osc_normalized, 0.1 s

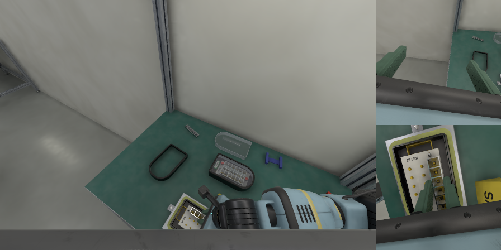R 260 -52 49, 21 34 -91, 85 -52 1, 20. L 401 447 495, 78 -29 -55, -48 -84 -24, 110. Base. Head 0 46. Camera 110 0 650, 70 0 -72, 0 -100 0

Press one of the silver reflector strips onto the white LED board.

[0.000, 0.000, 0.034, 0.000, 0.000, 0.000, 1.00, 0.000, 0.000, 0.000, 0.000, 0.000, 0.000, -1.00, 0.000, 0.000, 0.000, 0.000, 0.000]
